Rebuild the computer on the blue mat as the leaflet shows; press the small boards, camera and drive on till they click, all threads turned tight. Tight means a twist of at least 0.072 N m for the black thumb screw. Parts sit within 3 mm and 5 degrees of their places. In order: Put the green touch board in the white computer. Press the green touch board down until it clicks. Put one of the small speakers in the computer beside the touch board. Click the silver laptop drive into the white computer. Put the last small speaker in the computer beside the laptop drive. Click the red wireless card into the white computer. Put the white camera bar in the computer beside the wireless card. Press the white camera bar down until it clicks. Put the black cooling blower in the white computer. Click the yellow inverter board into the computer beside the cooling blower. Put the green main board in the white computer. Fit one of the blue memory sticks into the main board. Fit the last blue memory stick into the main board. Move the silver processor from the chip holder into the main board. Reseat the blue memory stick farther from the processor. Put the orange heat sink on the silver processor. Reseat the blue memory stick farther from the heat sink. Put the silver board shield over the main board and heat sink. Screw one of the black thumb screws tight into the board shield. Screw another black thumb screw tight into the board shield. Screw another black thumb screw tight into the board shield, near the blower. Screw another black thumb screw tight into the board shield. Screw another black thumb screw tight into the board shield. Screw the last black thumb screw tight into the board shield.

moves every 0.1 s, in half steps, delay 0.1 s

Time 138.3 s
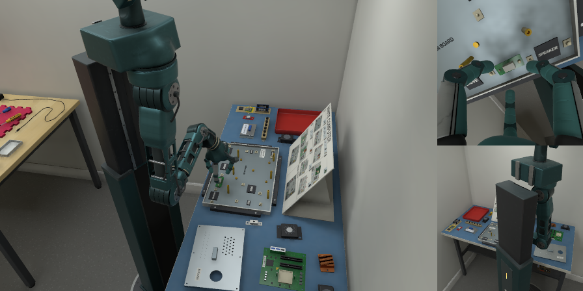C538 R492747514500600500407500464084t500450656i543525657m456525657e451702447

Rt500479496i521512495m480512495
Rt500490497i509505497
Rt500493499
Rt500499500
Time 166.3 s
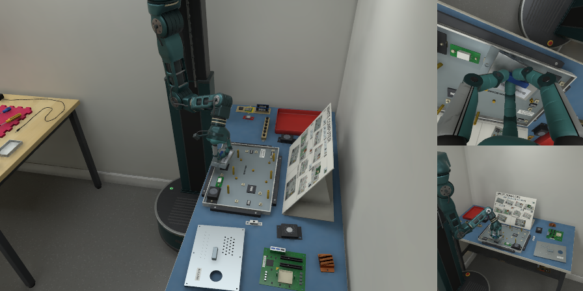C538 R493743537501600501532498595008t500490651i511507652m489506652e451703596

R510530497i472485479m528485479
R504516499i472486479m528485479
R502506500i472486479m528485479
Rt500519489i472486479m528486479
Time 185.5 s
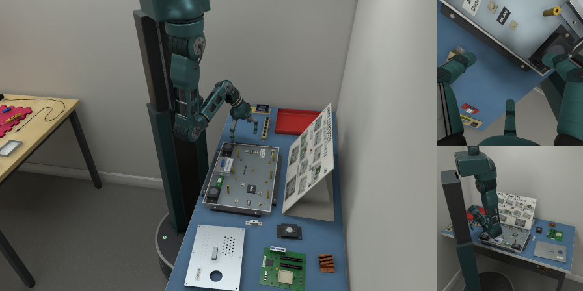C538 R520743584500600500401500513111t500434653i554531653m446531653e463702532

R568504571500536500500t500508500i491495500m510494500
R570506572500536500500t500508500i490494500m510494500
R568506571500538500500t500508499i490494498m510494498
R564504566500534500500t500508500i490494494m510494493
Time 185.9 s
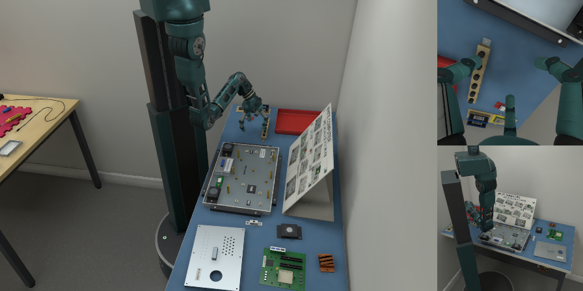C538 R534745599500600500408500539087t500444653i543525653m457525653e477702552

R557504558500530500500t500508500i490494489m510494488
R546504546501524498500t500510498i489494486m511494486
R534502533501518498500t500512492i491495489m508495490
R518500517501510498500t500512489i497498494m503498495
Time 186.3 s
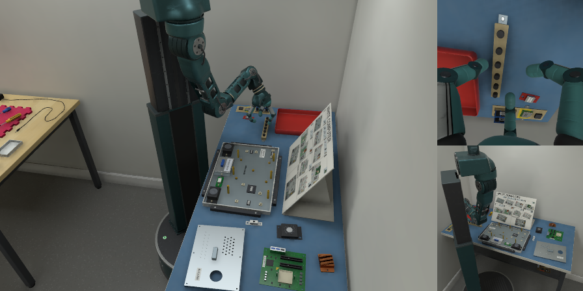C538 R545746610500600500417500556058t500455651i529517640m471517640e489697567

Rt500512486i498499498m502499498
Rt500510492i497498498m503498498
Rt500510499i488493494m512493494
Rt500497502i499500500m501500500
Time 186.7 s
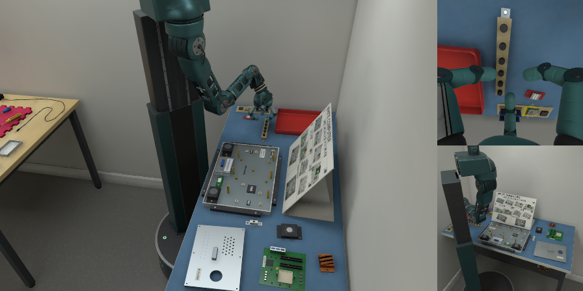C538 R546745611500600500419500559042t500470638i525514636m475514636e492696570

Rt500498498 B500500501
Rt500498497 B500500510
Rt500502498i497498499m503498499 B500500527
R499500502t500508497i488493493m512493493 B500500547
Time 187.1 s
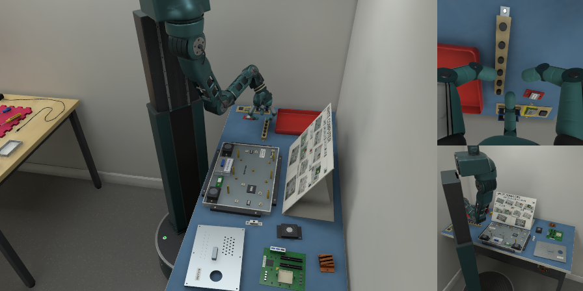C538 R546746612500600500418500557042t500469637i524514636m476514636e492696570

Rt500499500i501500500m499500500 B501500560
R499500504t500499500 B501500565
Ri508505504m492505504 B500500562
B500500552
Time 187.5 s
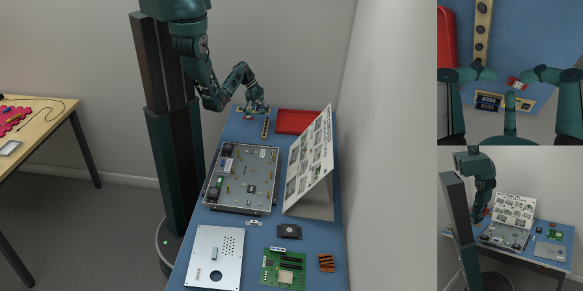C538 R536746626500600500410500543038t500471637i523513635m478513635e490696575

Rm498501501 B500500536
R500500497 B500500516
hold
hold
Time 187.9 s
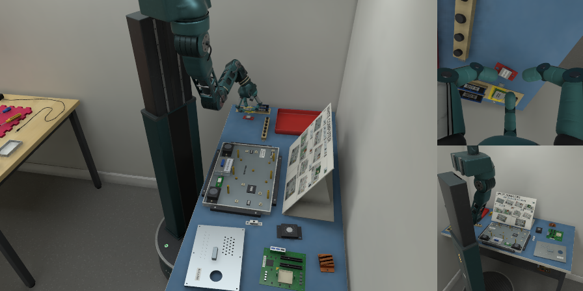C538 R529746633500600500406500535042t500471637i525514636m475514636e488695578

hold
hold
hold
R510510515
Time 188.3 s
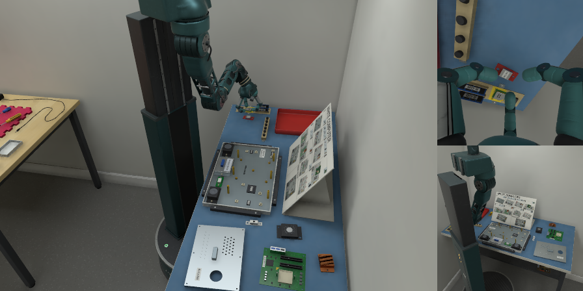C538 R530746632500600500406500535042t500471637i525515636m475514636e488696578

R520522530
R524532535
R519540528
R513542518
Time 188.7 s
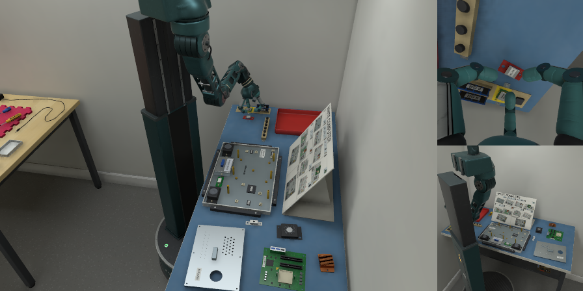C538 R533751637500600500406500535042t500471637i525515636m475514636e490693582

R505536506500500500500
R500522500
hold
hold
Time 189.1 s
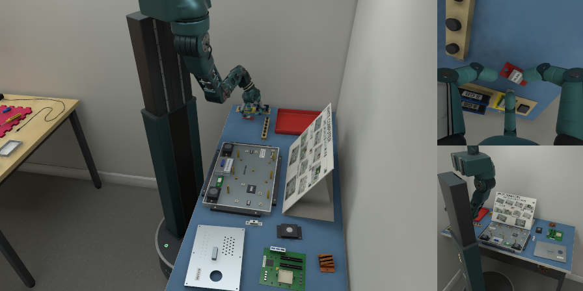C538 R534757639500600500406500535042t500471637i525515636m475514636e492691585

hold
R500512500500502500500
R500522500
R500526500
R502522499t500504500i498499500m502499500
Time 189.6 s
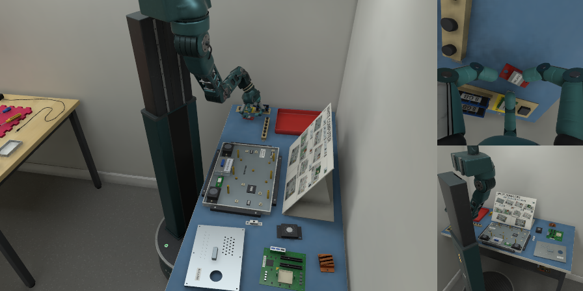C538 R534759639500600500407500536042t500471637i525515636m475514636e492691586

R502518499t500506500i493496500m504498500
R500512500i494497500
Rt500504500m504498500
Rt500503500i496498500m504498500
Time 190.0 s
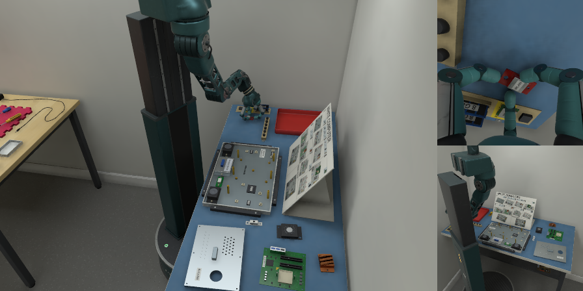C538 R535763639500600500407500536033t500476637i521512636m478513636e492690587

Rm504498500
Rt500503500m504498500
Rt500500499i498499499m502499499
Rt500501498i496497497m504497497
Rt500503497i493496495m507496495
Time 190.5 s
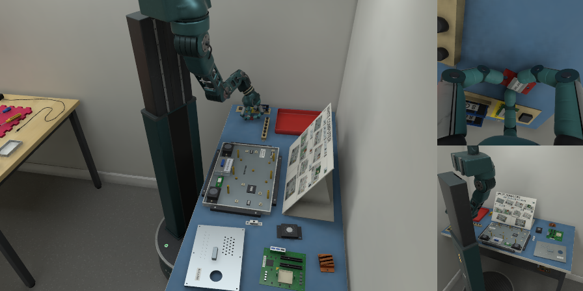C538 R534763639500600500407500536027t500479636i518511637m480511637e492690587

Ri492496495m508495495
R502498499
R500484497
R499470493
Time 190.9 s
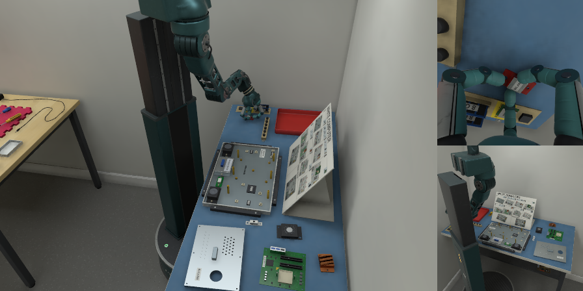C538 R535763639500600500407500536025t500482634i518511637m480511637e492690586

R499468477
R500472453500498500500
R499478425500496500500
R496484406500494500500
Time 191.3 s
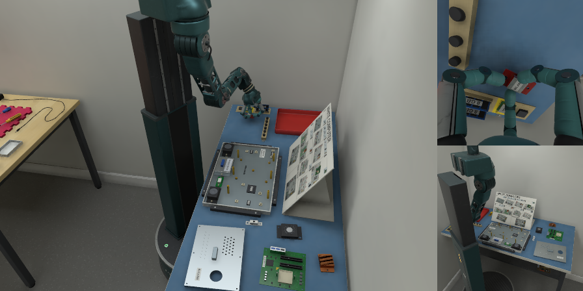C538 R534756633500600500406500535025t500482634i518511637m480511637e491694581

R497488392500494500500
R496488388500494500500
R498488386499494498500
R498490386497494500500
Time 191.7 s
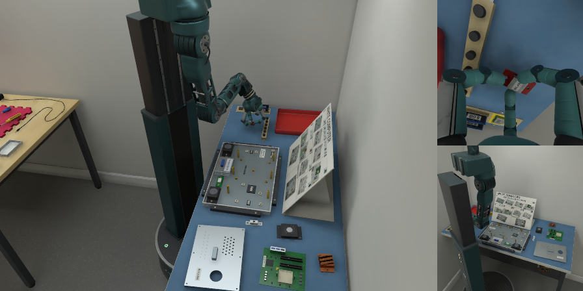C538 R534754611500600501405500531025t500482634i518511637m480511637e484701562

R498492386498494501500
R496494388500494500500
R498496386499494498500
R496496388
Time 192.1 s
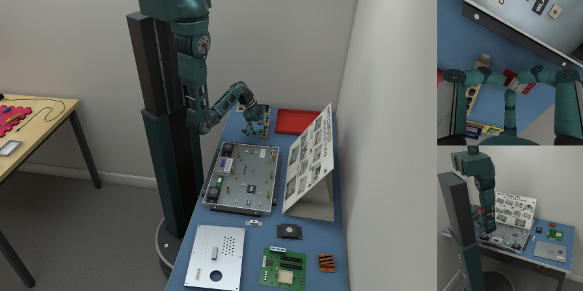C538 R533752587500600501404500527025t500482634i518511637m480511637e474703545

R497498398499496498500
R499502409500496500500
R500510432498496501500
R500518453497498500500
